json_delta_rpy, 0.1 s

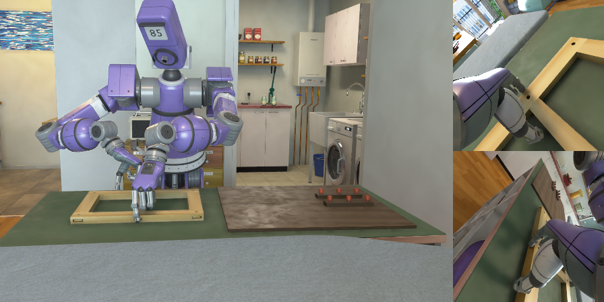R 411 -119 881, 41 -4 -91, 9 100 0, 50, tips 15 3 124, 16 92 126, 7 43 74, -10 40 66. L 639 -51 878, -9 3 -100, -95 30 10, 50, tips 15 -2 124, 16 -92 125, 7 -43 74, -10 -40 66. Base. Camera 1775 82 1243, -98 8 -17, 8 100 1

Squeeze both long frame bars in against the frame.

{"right": {"position": {"x": -2.2, "y": 0.2, "z": -0.5}, "rotation": {"roll": 0.0, "pitch": 0.3, "yaw": 0.4}, "grip": 0.54}, "left": {"position": {"x": 11.4, "y": 0.9, "z": 2.4}, "rotation": {"roll": -0.1, "pitch": -0.2, "yaw": 0.0}, "grip": 0.42}}
